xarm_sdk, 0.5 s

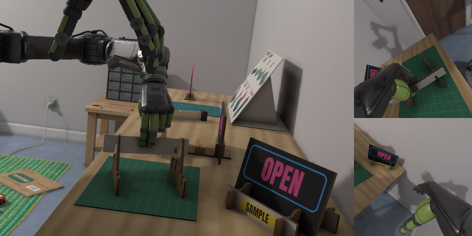R 404 -431 325, 0 0 -100, 100 0 0, 96, tips 15 -12 123, 21 106 124, 4 106 125, -13 107 122, -28 104 102. L 477 46 85, 1 -4 -100, -13 99 -5, 1, tips 15 -38 124, 23 -54 126, 6 -54 125, -10 -42 56, -22 -42 51. Base. Camera 454 -1019 392, 8 97 -22, 99 -6 11
right.set_servo_cartesian([403.9, -430.9, 325.1, -179.9, -0.1, 90.0])
right.set_gripper_position(850)
right.move_thumb(14.9, -12.0, 123.1)
right.move_index(21.1, 105.6, 124.2)
right.move_middle(3.9, 106.3, 125.3)
right.move_ring(-12.5, 106.7, 121.6)
right.move_little(-28.2, 104.3, 102.2)
left.set_servo_cartesian([476.8, 46.1, 84.9, -177.4, 0.1, -172.6])
left.set_gripper_position(11)
left.move_thumb(14.7, -38.0, 124.2)
left.move_index(23.5, -54.0, 125.6)
left.move_middle(5.6, -54.3, 125.2)
left.move_ring(-9.7, -42.3, 56.0)
left.move_little(-22.0, -41.9, 50.9)
base.move(0.0, 0.0, 0.0)

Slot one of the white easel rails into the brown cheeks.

right.set_servo_cartesian([403.9, -430.8, 325.1, -179.9, -0.1, 90.0])
left.set_servo_cartesian([474.6, 44.0, 46.9, -176.5, -0.6, -172.6])
left.set_gripper_position(0)
left.move_thumb(16.5, -52.4, 119.1)
left.move_index(21.8, -46.9, 122.6)
left.move_middle(5.4, -48.1, 122.3)
left.move_ring(-10.7, -43.3, 56.0)
left.move_little(-21.5, -41.5, 51.0)
